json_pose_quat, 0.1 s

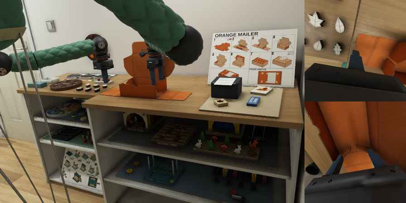R 797 -146 78, 3 0 -100, 100 7 3, 77. L 781 192 62, 1 -1 -100, 7 -100 1, 0. Base. Camera -277 -783 400, 80 51 -33, 51 -86 -9
{"right": {"position": [0.797, -0.146, 0.078], "rotation": [0.010, 0.682, 0.731, 0.009], "gripper": 0.077}, "left": {"position": [0.781, 0.192, 0.062], "rotation": [0.003, 0.999, 0.035, 0.002], "gripper": 0.000}, "base": [0.000, 0.000, 0.000]}

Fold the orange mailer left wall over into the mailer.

{"right": {"position": [0.796, -0.146, 0.068], "rotation": [0.005, 0.683, 0.731, 0.007]}, "left": {"position": [0.780, 0.205, 0.042], "rotation": [0.001, 0.999, 0.035, 0.003]}}
